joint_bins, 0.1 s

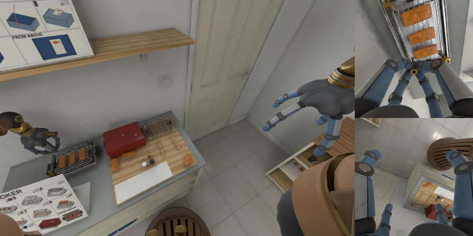R joints 104 95 -64 136 113 -104 -54, 355 -479 529, 0 0 -100, 0 100 0, 195, tips 0 -110 179, 109 0 179, 0 109 179, -109 0 179. L joints 78 80 -103 73 85 -74 43, 606 727 156, 0 -1 -100, -68 -73 1, 12, tips 0 16 179, 16 0 179, 0 -16 179, -16 0 179. Torso joints 523. Base. Camera 112 -9 905, 66 -8 -75, -12 -99 0

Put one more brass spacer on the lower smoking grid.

128 129 129 127 129 128 128 255 128 128 128 128 128 128 128 128 128 128 128 128 125 128 128 116 131 128 118 0 128 128 128 128 128 128 128 128 128 128 128 128 126 128 128 128
